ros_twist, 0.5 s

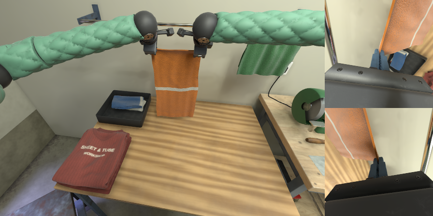R 847 -166 1269, 75 -11 -65, 64 -10 76, 3. L 878 38 1270, 76 -11 -65, -64 9 -76, 3. Base. Head 0 41. Camera 150 -1 1532, 75 0 -66, 0 -100 0

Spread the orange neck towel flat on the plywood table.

right_twist: {linear: {x: -0.020, y: 0.003, z: -0.026}, angular: {x: 0.00, y: 0.04, z: 0.00}}
right_gripper: {position: 0.000}
left_twist: {linear: {x: -0.021, y: 0.004, z: -0.026}, angular: {x: 0.00, y: 0.04, z: 0.00}}
left_gripper: {position: 0.000}
cmd_vel: {linear: {x: 0.000, y: 0.000}, angular: {z: 0.000}}
head: {pan: 0.00, tilt: 0.00}
